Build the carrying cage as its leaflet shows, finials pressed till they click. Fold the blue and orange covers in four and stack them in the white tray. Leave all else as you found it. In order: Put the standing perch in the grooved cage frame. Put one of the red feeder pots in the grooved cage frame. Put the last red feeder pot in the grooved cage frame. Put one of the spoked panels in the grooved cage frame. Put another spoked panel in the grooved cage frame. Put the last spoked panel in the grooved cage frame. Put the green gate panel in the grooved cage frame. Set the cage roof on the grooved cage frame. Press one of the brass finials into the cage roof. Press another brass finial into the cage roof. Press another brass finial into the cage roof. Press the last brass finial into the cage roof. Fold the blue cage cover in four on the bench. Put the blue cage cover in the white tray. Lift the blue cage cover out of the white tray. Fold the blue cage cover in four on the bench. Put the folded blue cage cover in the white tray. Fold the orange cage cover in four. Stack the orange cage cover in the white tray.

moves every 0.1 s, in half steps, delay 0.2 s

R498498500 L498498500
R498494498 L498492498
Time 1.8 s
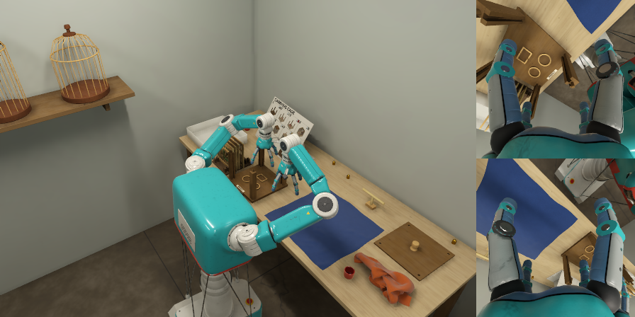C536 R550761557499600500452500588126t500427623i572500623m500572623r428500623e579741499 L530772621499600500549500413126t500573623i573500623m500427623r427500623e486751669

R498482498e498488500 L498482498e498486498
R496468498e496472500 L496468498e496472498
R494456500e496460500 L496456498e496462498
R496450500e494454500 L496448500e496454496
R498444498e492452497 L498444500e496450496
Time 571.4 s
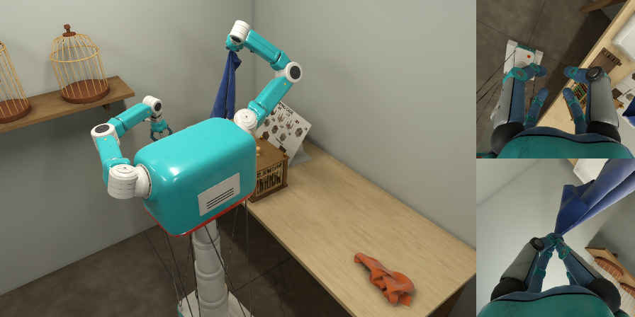C536 R495644660485557581405514472000t500494625i503500626m500508624r493500624e558661622 L408744623505598517467486593038t500526623i526500623m500474623r474500623e368694551

B447504525
B456503524
B467503523
B480503521
L496502508 B492502518
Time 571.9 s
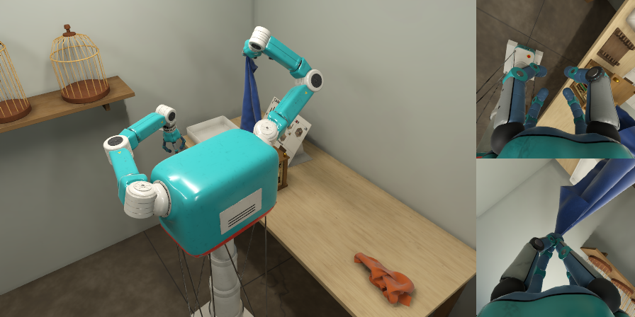C536 R512643640484557581405514471000t500494625i503500626m500508624r493500624e574661603 L425743602505598517466485593038t500526623i526500623m500474623r474500623e384694531

R494500508 B499502502
B500502479
R510496497500502500500 L506496498 B501502457
L512492495 B501501443
B501499433
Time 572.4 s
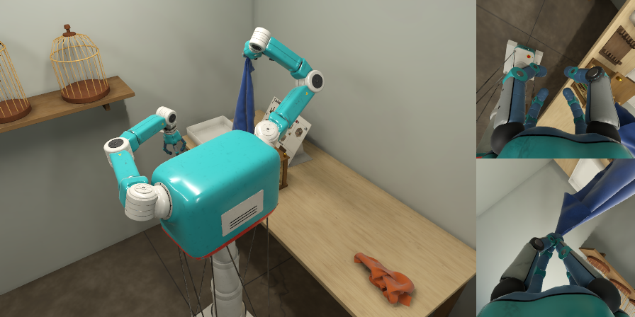C536 R517644638487558581404515475000t500494625i503500626m500508624r493500624e578661598 L428744603506598516469486594038t500526623i526500623m500474623r474500623e387694531

L500500502 B502497427
R500500504 B502497425
R504498498 B502495431
B501493445
B501490458
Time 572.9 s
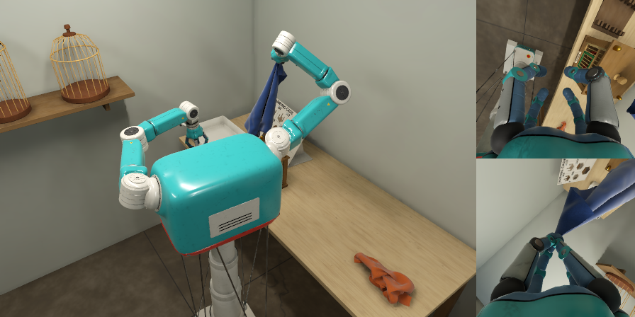C536 R549644623508557581401514499000t500494625i503500626m500508624r493500624e598661570 L455744611510598515493486599038t500526623i526500623m500474623r474500623e397694553

R496498506 B500489471
L498498502 B500488487
R496498498 L496496498
R499496492 B501488497
B501487495
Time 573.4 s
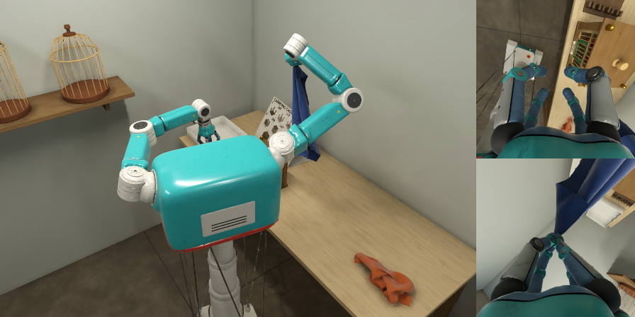C536 R558644617515558580401515508000t500494625i503500626m500508624r493500624e603661559 L463744613511598514502486599038t500526623i526500623m500474623r474500623e401694559

B501487493
L500498498 B501487491
B502487489
B503487488
B503486488
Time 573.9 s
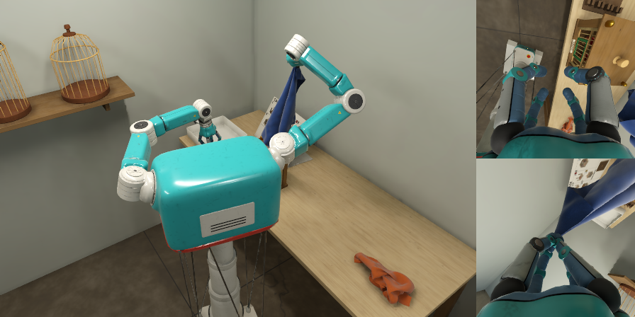C536 R561644614517557580402515510000t500494625i503500626m500508624r493500624e604661556 L466744612511598514504486599038t500526623i526500623m500474623r474500623e402694561

B503486487
B503485485
B503485485
B503484483
B504483482
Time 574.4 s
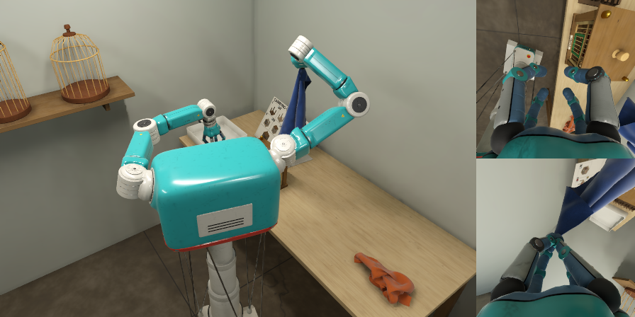C536 R567644609521557579402515516000t500494625i503500626m500508624r493500625e606661549 L472744613512598513510486599038t500526623i526500623m500474623r474500623e404694564

B504483482
R502498498 L502498500 B504482484
B504482482
B504481482
B504480483
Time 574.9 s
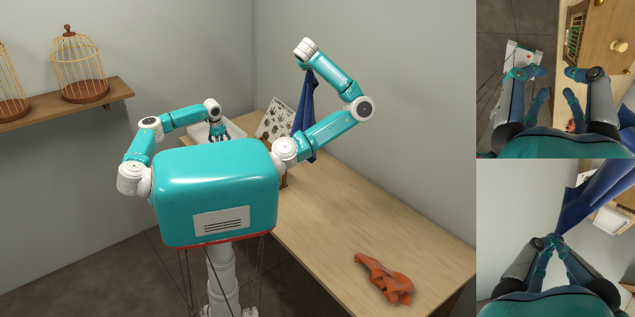C536 R573644604526557578403515522000t500494625i503500626m500508624r493500625e609661540 L478744613513598512516486598038t500526623i526500623m500474623r474500623e409694569

B504480483
B503479484
B503478484
B504478482
B504477486
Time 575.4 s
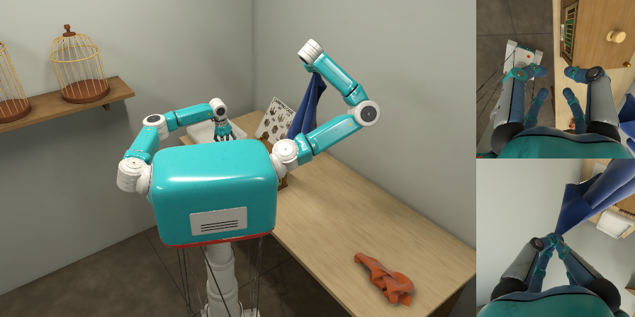C536 R579644598531557576405515528000t500494625i503500626m500508624r493500625e611661532 L485744613513598511522486597038t500526623i526500623m500474623r474500623e413694573

B503476491
B503476489
B503476487
B503475491
B503475492
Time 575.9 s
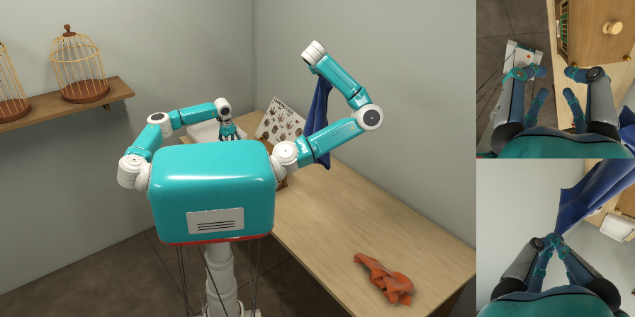C536 R583644593535557574406515532000t500494625i503500626m500508624r493500625e612661526 L490744612514598511526486595038t500526623i526500623m500474623r474500623e416694576

B503474494
B503474496
hold
hold
R500496498 B502473500
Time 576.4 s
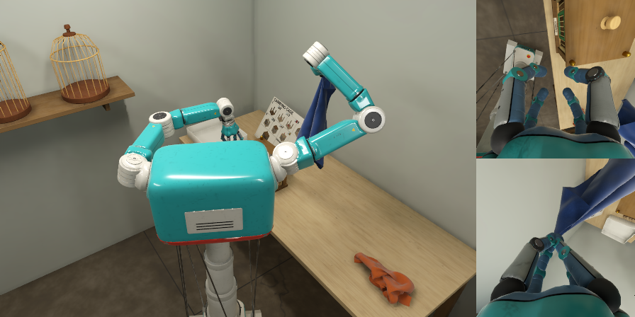C536 R585644591536557574407515534000t500494625i503500626m500508624r493500625e612661523 L492744612514598510528486595038t500526623i526500623m500474623r474500623e417694578

B502473499
hold
R500498498 B503473497
B503473496
B502473497
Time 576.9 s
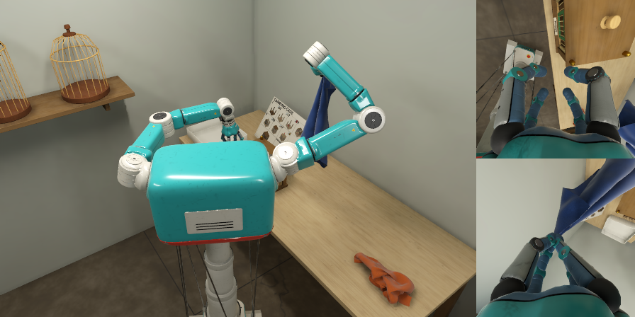C536 R585644590536557573407515535000t500494625i503500626m500508624r493500625e612661523 L492744612514598510529486595038t500526623i526500623m500474623r474500623e417694578

Ri461500469 B502473497
Ri461500469 B503473495
B503473494
B502472496
B502472494
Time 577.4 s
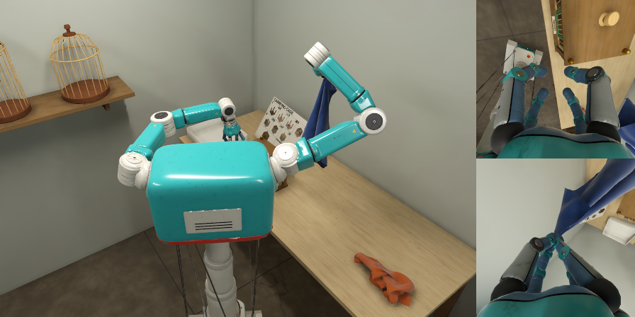C536 R586644589538557573408515536000t500494625i503500626m500508624r493500625e612661521 L494744612514598510530486594038t500526623i526500623m500474623r474500623e418694579

B502472492
Ri461500469 B503472492
Ri461500469 B503472491
Ri461500469 B502471495
Ri461500469 B502471495
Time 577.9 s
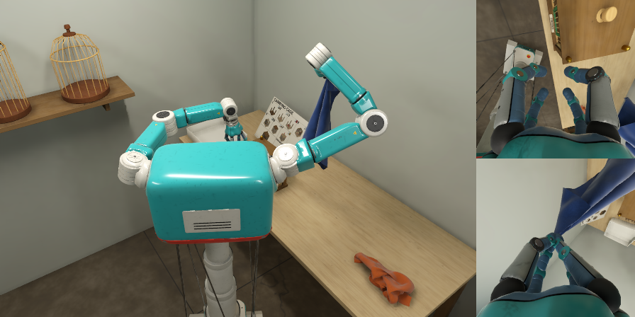C536 R588644586540557572409514539000t500494625i503500626m500508624r493500625e612661517 L497744612515598510533486593038t500526623i526500623m500474623r474500623e420694581

Ri461500469 B502471491
Ri461500469 B502471491
Ri461500469 B502470490
Ri461500469 B502470489
Ri461500469 B502469491
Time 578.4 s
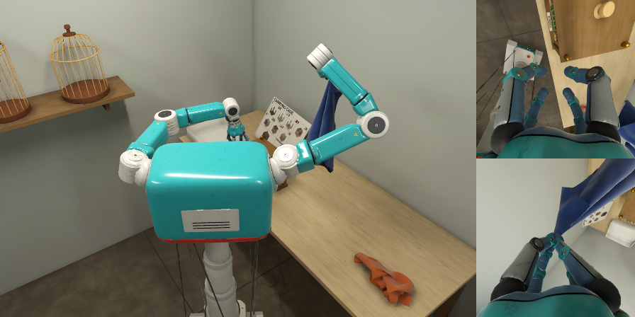C536 R591644582542557570410515541000t500494625i503500626m500508624r493500625e613661513 L500744611515598509536486592038t500526623i526500623m500474623r474500623e422694582

Ri461500469 B502469491
Ri461500469 B502469491
Ri461500469 B502468491
Ri461500469 B502468491
Ri461500469 B502467492
